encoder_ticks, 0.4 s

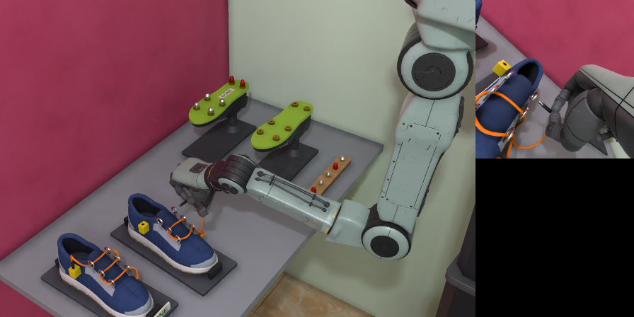R joints -19 -2 108 -27 -59 20, 600 99 915, 27 -18 -95, 96 2 27, 0, tips 22 46 129, 25 62 131, 8 54 77, -14 51 69. Torso joints 739. Base. Camera -249 897 1928, 52 -60 -61, -76 -65 -1
1829,2020,3279,1742,1381,2274,0,22,46,129,25,62,131,8,54,77,-14,51,69,739,0,0,2048

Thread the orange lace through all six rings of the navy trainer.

1819,2024,3279,1737,1373,2282,0,23,51,126,26,59,129,8,54,77,-14,51,69,739,0,0,2048
